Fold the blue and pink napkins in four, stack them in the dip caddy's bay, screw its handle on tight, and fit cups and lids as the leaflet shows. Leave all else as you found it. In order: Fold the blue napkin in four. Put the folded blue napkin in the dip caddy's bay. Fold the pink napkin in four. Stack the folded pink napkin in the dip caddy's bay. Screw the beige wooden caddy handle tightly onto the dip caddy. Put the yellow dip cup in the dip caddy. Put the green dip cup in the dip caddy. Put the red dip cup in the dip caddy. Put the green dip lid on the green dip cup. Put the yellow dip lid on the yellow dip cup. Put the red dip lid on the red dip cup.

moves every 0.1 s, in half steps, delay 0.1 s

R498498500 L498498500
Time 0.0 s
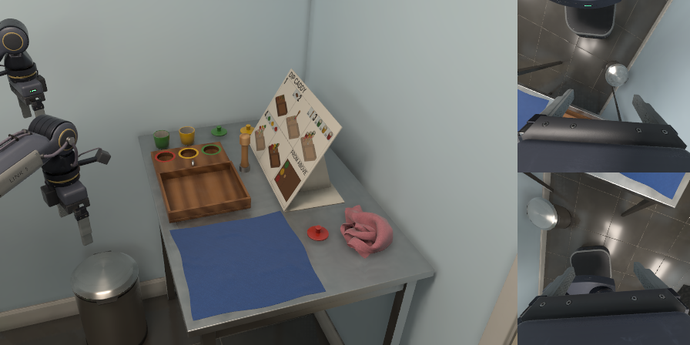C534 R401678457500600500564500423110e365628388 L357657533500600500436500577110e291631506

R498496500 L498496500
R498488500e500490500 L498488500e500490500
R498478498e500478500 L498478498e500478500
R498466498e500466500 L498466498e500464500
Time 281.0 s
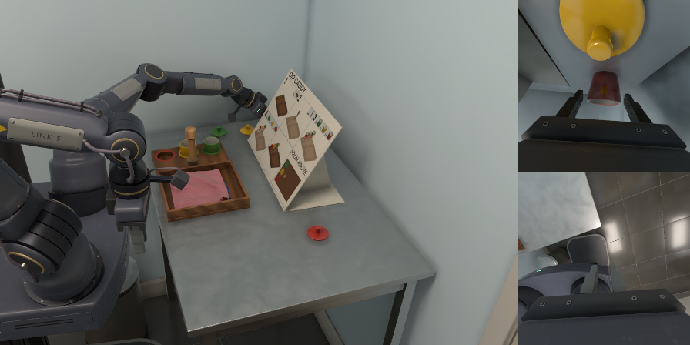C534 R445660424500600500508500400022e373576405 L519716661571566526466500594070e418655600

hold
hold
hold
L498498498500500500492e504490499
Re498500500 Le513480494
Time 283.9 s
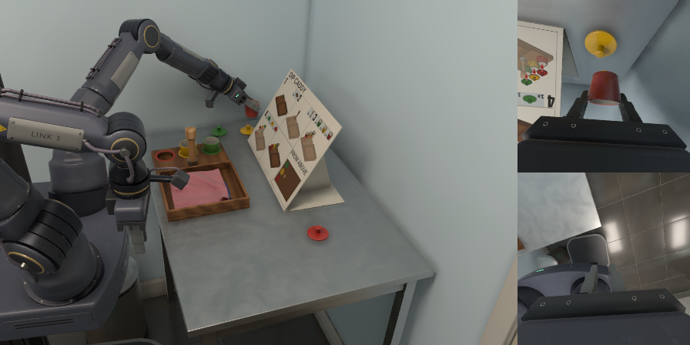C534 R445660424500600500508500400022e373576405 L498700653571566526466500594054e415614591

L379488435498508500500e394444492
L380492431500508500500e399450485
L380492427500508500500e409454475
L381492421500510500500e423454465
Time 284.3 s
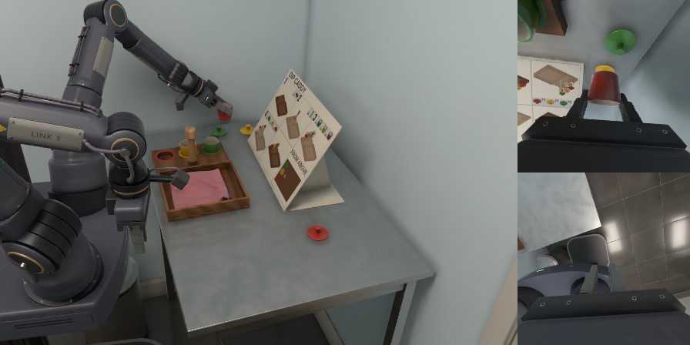C534 R445660424500600500508500400022e373576405 L474698641572566523470500595054e393603589

L383494422500510500500
L388494420500510500500
L394496421498510500500
L403500415498510498500
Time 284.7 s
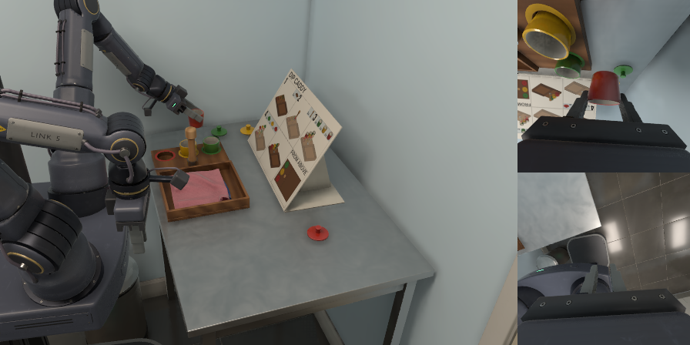C534 R445660424500600500508500400022e373576405 L450697625573566519476499597054e379593581

L422506412498510498500
L440512413500510500500
L455520415500510500500
L471528432500508500500
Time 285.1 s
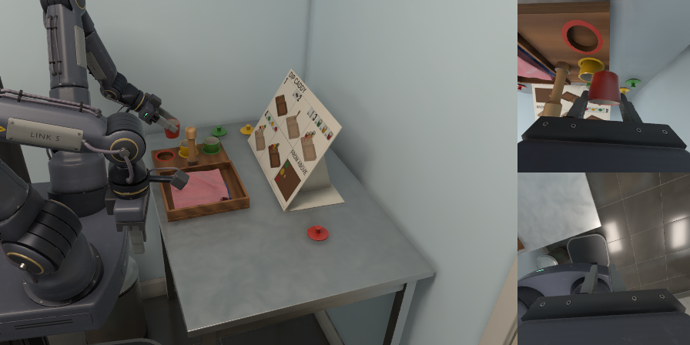C534 R445660424500600500508500400022e373576405 L433698607574566513483500598054e375587573

L481534454
L490530474
L496524489500502500500
L498514498
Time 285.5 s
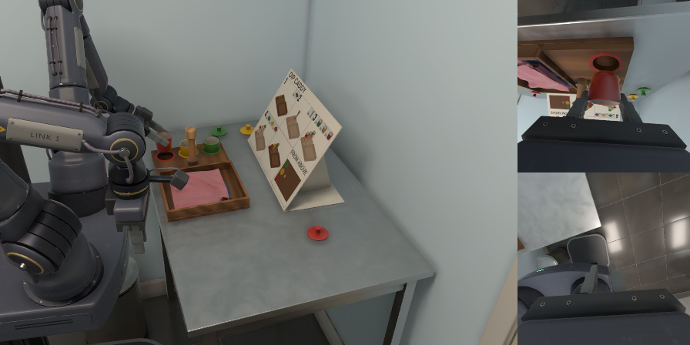C534 R445660424500600500508500400022e373576405 L429704597575566511486500599054e373590576

hold
hold
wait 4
L502500500
hold
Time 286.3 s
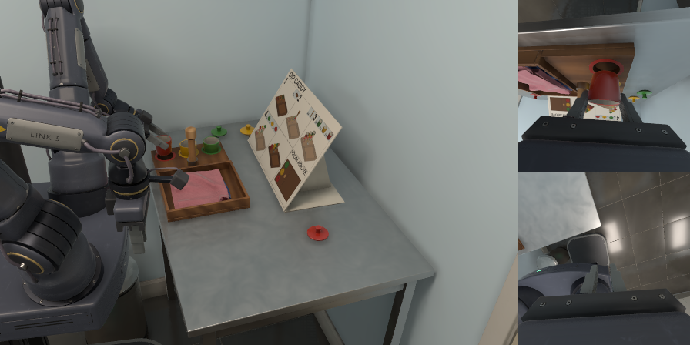C534 R445660424500600500508500400022e373576405 L429706597575566510487500599054e372591578

hold
hold
L500504498
L502510498
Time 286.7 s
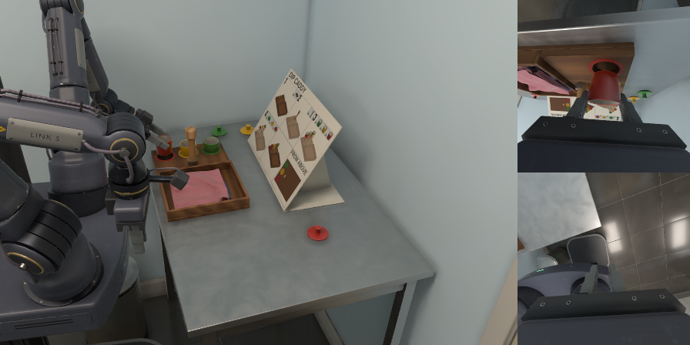C534 R445660424500600500508500400022e373576405 L429706597575566510487500599054e372592578

L502522498
L501532496498500502500e467536529
L502540486494502501500e420556531
L500528490e376568514
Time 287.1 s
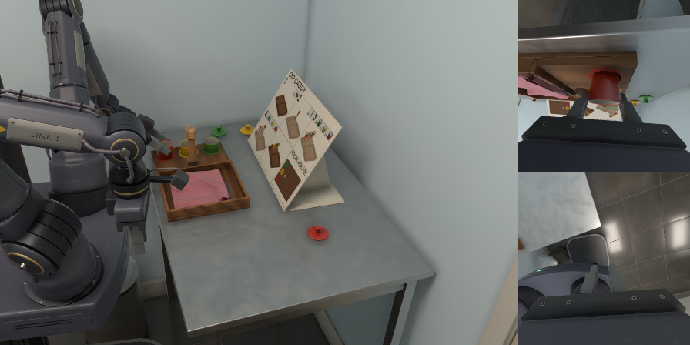C534 R445660424500600500508500400022e373576405 L430712597574566509487501599054e370596582

L500506498500500498510e369564494
L500498502502498500500e417540490
L500498502
hold
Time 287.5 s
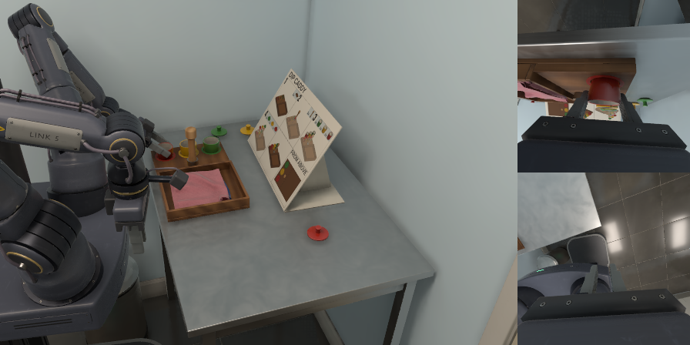C534 R444660424500600500508500400022e373576405 L429713597575566510486501599054e347607583

hold
hold
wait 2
L500488498
L500476498502500500500
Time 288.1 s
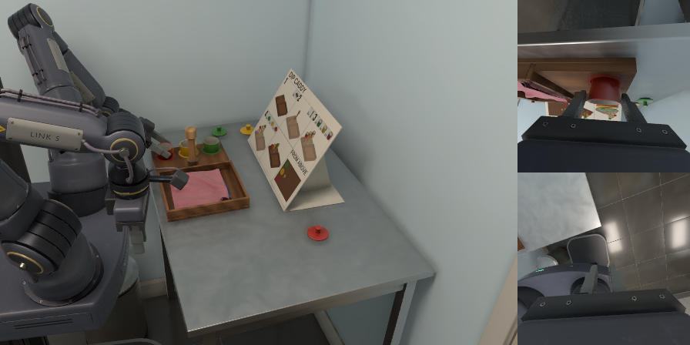C534 R445660424500600500508500400022e373576405 L429713597575566510487501599064e347607583

L500460498
L502448500500500500480
L510448512499500506500e565428460
L522458526498498514500
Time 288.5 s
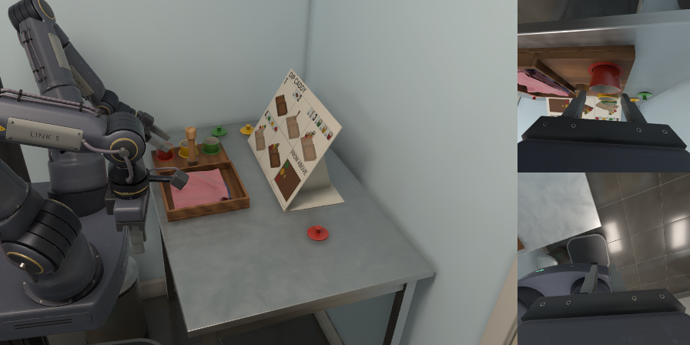C534 R445660424500600500508500400022e373576405 L429706597575566510486500599064e352598578

L537476543496496522500
L546492554495494528500
L549500559495494530500
L549500561495494530500e581494512
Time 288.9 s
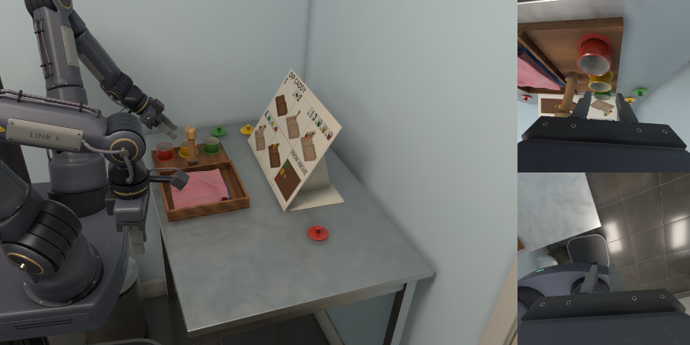C534 R445660424500600500508500400022e373576405 L436701605565576510485501599044e368589574

L549502559495494528500e579502515
L551504561493492529500e582512518
L556504566492492533500e590520519
L559504573493492539500e600532521
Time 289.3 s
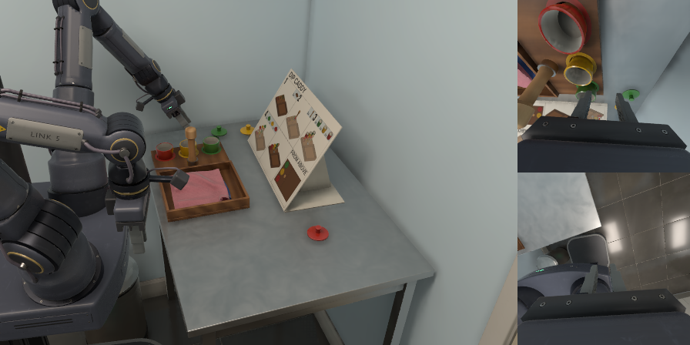C534 R445660424500600500508500400022e373576405 L446702618548587508481501598044e385589577

L559508573495492540500e606544524
L555516572494492537500
L552524567494494534500
L543532560495494530500
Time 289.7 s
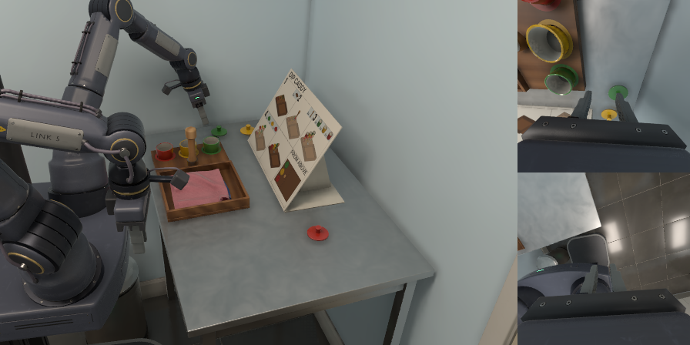C534 R445660424500600500508500400022e373576405 L458704633522597505475500597044e405598583

L540538553494496525500
L530532541495498519500
L518522527498498514500
L510508514
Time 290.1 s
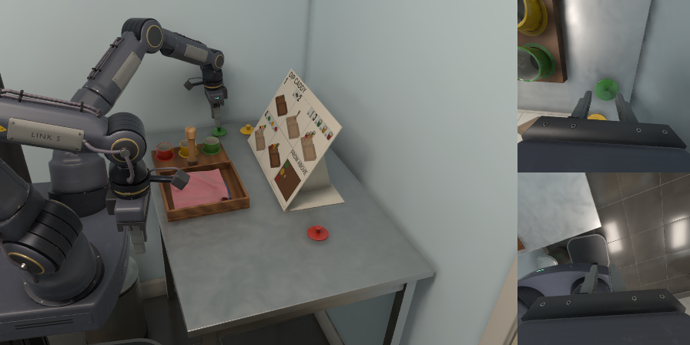C534 R445660424500600500508500400022e373576405 L466712644503600500473500596044e421617589

L503502505
hold
hold
hold
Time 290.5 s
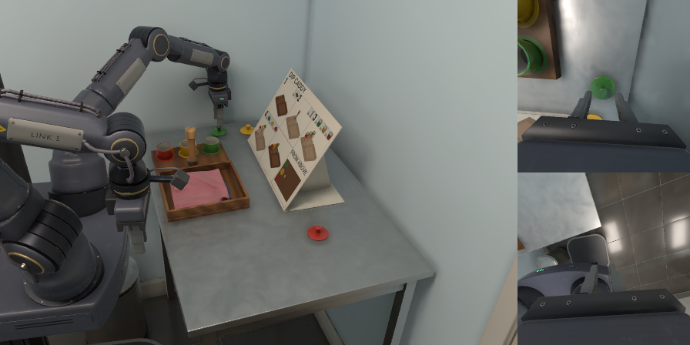C534 R445660424500600500508500400022e373576405 L467713646500600500472500596044e424621590

hold
hold
L498496498
hold
L496496497
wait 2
L498504498
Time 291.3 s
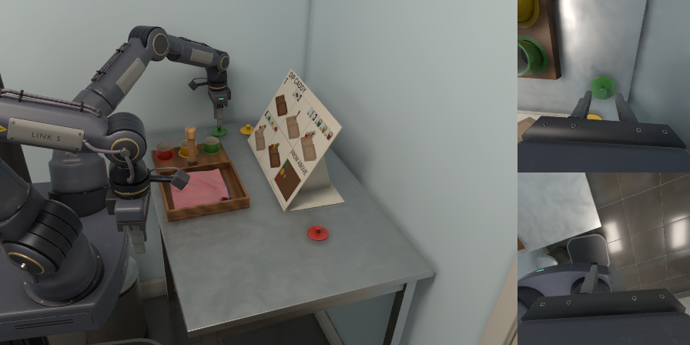C534 R445660424500600500508500400022e373576405 L467713646500600501472500596044e423621590

L498514498
L498526498
L498534498500500502500
L499532496
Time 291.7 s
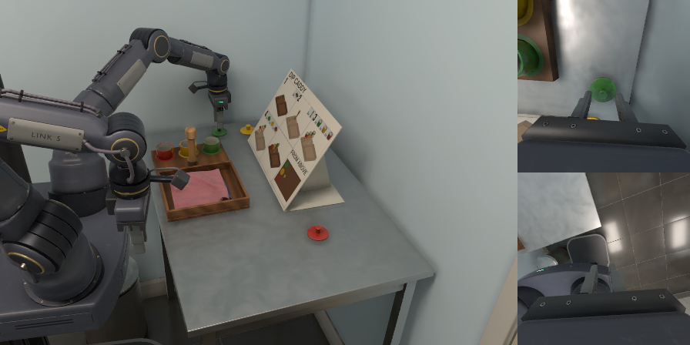C534 R445660424500600500508500400022e373576405 L467717646500600500472500596044e424622590

L498522498
L498508498
hold
hold
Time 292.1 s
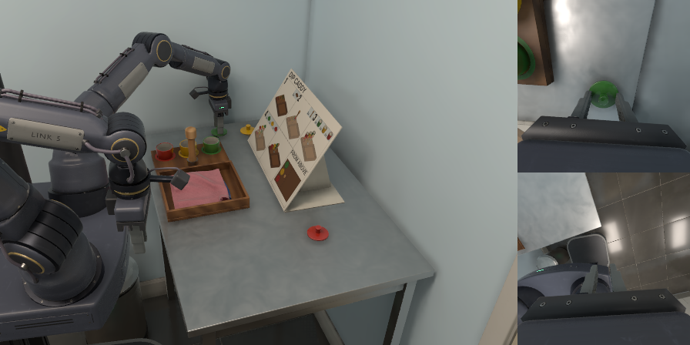C534 R445660424500600500508500400022e373576405 L467721646499600500472500596044e425626591

hold
L498496500500500500460
L498498498500500500460
L498498498500500498460
hold
L498496500500500500471
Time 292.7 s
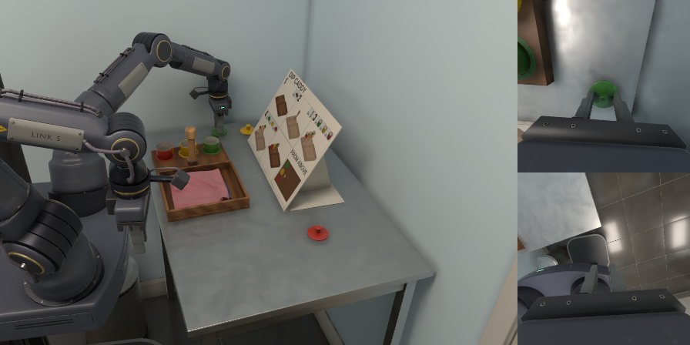C534 R445660424500600500508500400022e373576405 L467721646500600500472500596029e425626591

hold
hold
hold
L497490493
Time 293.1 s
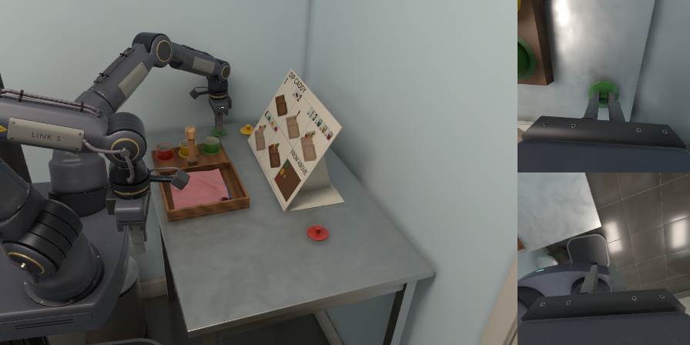C534 R445660424500600500508500400022e373576405 L467721646499600500472500596016e425626591

L496476489
L497456481
L495436471
L494420452
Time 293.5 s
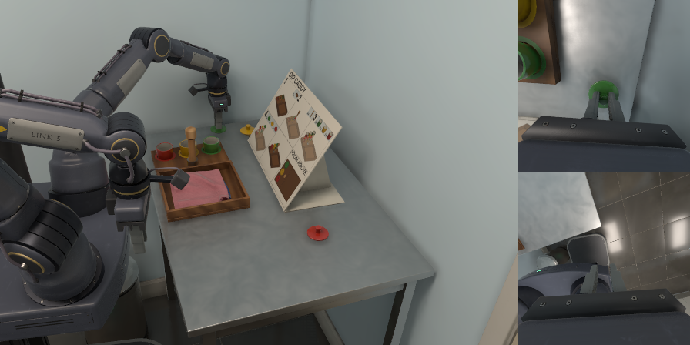C534 R445660424500600500508500400022e373576405 L467716644500600500472500596016e424622590

L489420433
L488436413498498500500
L487456396
L486478392
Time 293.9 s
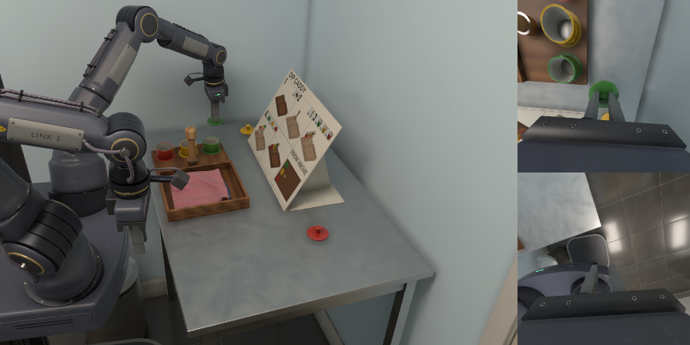C534 R445660424500600500508500400022e373576405 L465701629500600500471500596016e419605582

L484492400
L487502419
L492506442500498500500
L495506469
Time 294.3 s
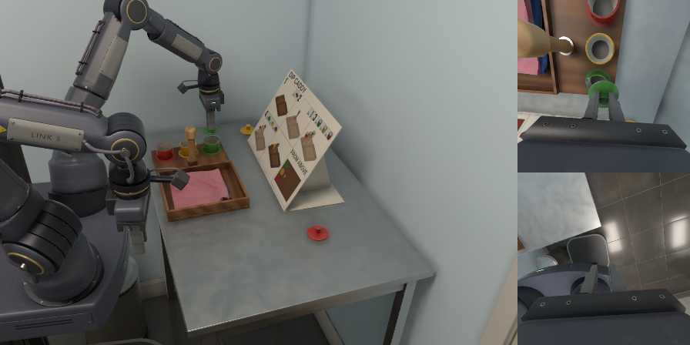C534 R445660424500600500508500400022e373576405 L463701610500600500471500596016e415593573

L498502486
L499500496
hold
hold
hold
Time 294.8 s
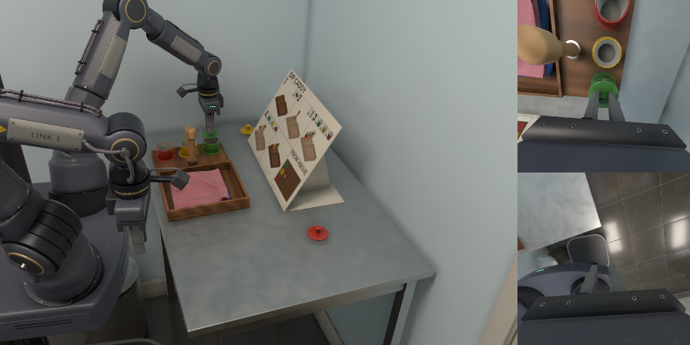C534 R445660424500600500508500400022e373576405 L462701608500600500470500595016e415592572

L500504498
L500510498
L500520498
L500526500
L500526498
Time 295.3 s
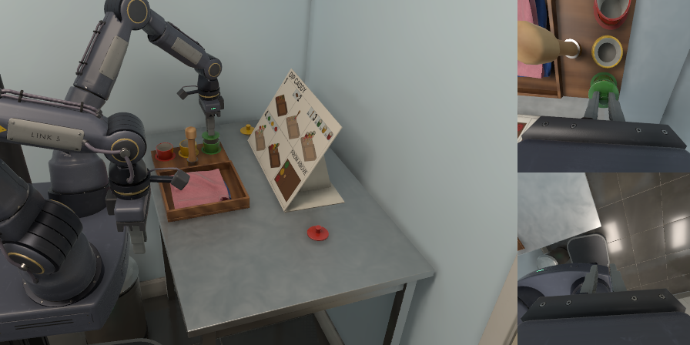C534 R445660424500600500508500400022e373576405 L463704608500600500470500596016e416593572

L498518500500500500518
L498508500
hold
L498500498
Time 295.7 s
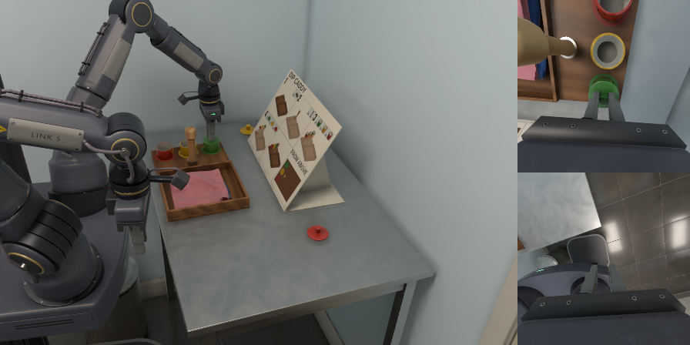C534 R445660424500600500508500400022e373576405 L463708608500600500470500596016e418595574

hold
hold
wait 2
L498486498
L500474500500500500510
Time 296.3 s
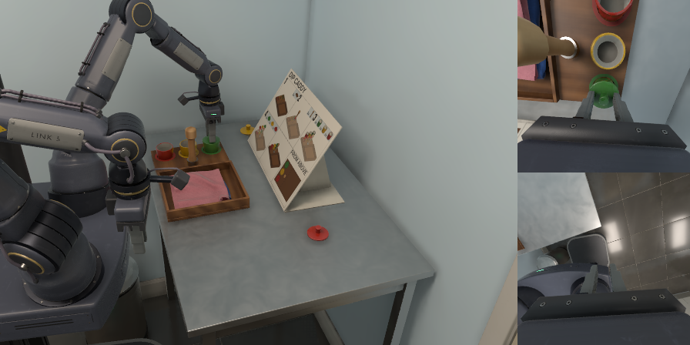C534 R445660424500600500508500400022e373576405 L463708608500600500470500596034e418596574

L503458505500502498500
L510452514501502496500
L525462535503504492500
L541482556504506488500
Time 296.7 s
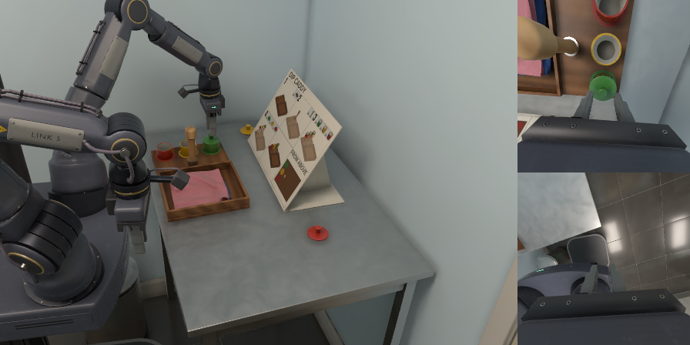C534 R445660424500600500508500400022e373576405 L464701609501600500471500596044e415593572

L560510577505508485500
L574530593503510482500
L578542602505510481500
L578544604506510479500
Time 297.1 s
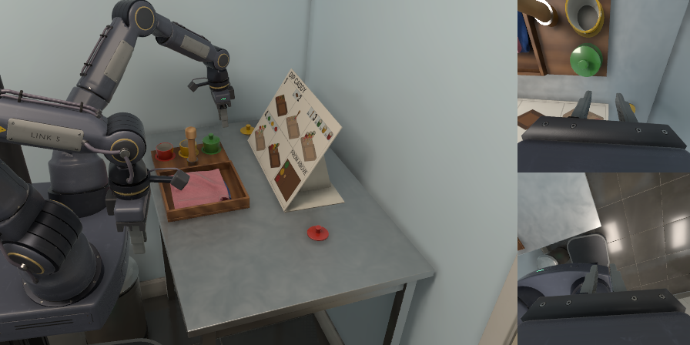C534 R445660424500600500508500400022e373576405 L475702624510599502476501597044e419602579

L571540595505510481500
L563534584505508485500
L549524561504504488500
L530516538504502490500
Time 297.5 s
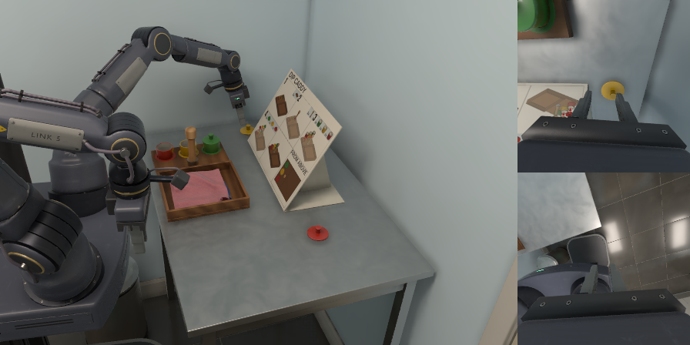C534 R445660424500600500508500400022e373576405 L490710644522597503483500599044e427623589

L513506516
hold
hold
hold
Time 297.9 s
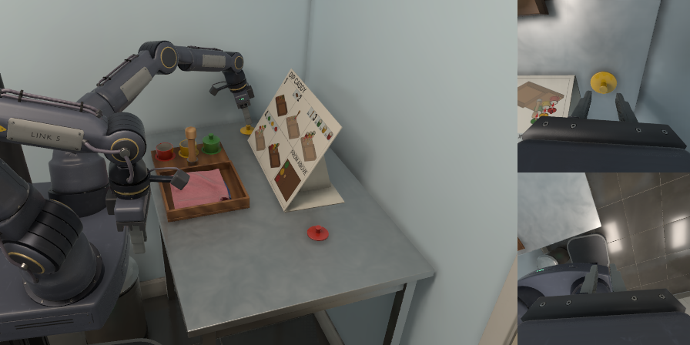C534 R445660424500600500508500400022e373576405 L494713649526596504484500599044e429632591

hold
L500504498500502500500
L500514498
L500526498
L500530498
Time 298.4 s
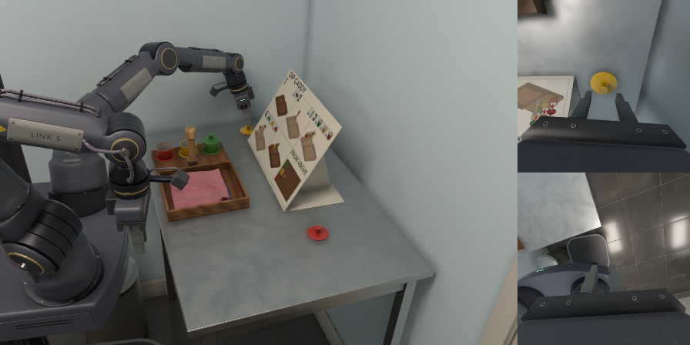C534 R445660424500600500508500400022e373576405 L494714649526596504485500599044e429633591

L498528498
L498520498
L498508498500500500500
hold
